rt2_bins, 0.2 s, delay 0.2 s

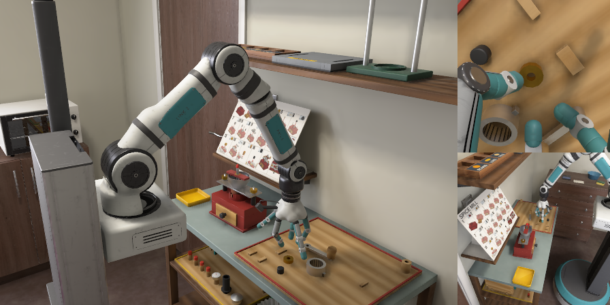R 560 -17 87, 0 0 -100, 100 6 0, 42, tips 0 -29 147, 110 -36 132, 17 24 147, -18 23 146, -111 -36 131. Camera -193 -948 818, 46 82 -34, 87 -49 0

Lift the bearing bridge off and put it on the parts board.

0 129 144 160 128 128 131 187 128 128 128 128 128 128 128 128 128 128 128 128 127 128 127
